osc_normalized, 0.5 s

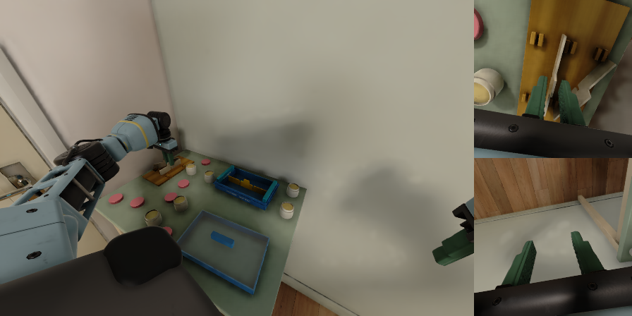R 496 -128 542, 14 4 -99, -24 97 0, 50. L 446 724 379, -1 1 -100, -19 98 1, 18. Base. Head 41 32. Camera 181 59 802, 64 56 -53, 66 -75 0

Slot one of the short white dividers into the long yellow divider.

[0.000, 0.000, 0.000, 0.000, 0.000, 0.000, 0.10, 0.001, -0.001, 0.049, 0.000, 0.000, 0.000, 1.00, 0.000, 0.000, 0.000, 0.000, 0.000]
